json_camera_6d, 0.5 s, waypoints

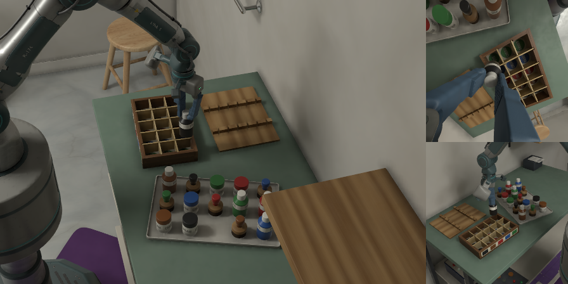R -91 -92 1852, -4 71 71, -85 -39 35, 23. Base. Camera 1432, 4 -70 -72
{"arm": {"position": [-0.091, -0.092, 1.852], "rotation": [-0.527, 0.587, -0.614, -0.849, -0.394, 0.352], "gripper": 0.023}, "base": [0.000, 0.000, 0.000]}

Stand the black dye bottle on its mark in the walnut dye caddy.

{"arm": {"position": [-0.144, -0.212, 1.997], "rotation": [-0.527, 0.591, -0.611, -0.849, -0.395, 0.350], "gripper": 0.019}, "base": [0.000, 0.000, 0.000]}
